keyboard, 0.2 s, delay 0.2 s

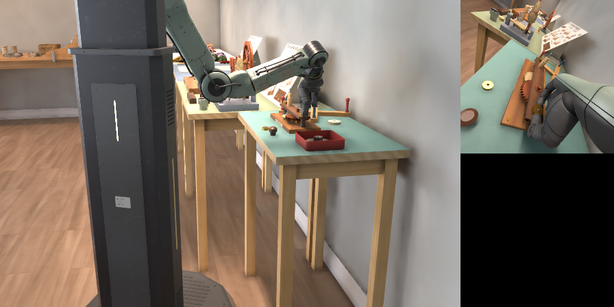R 268 358 1645, 0 100 0, 10 0 99, 9, tips 22 36 128, 24 75 130, 8 53 82, -13 49 74. Base. Camera 1216, 0 29 96, 100 1 0

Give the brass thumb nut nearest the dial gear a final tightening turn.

> a1 s1 e16 x9 middle 0 1 -1 ring 0 0 -1
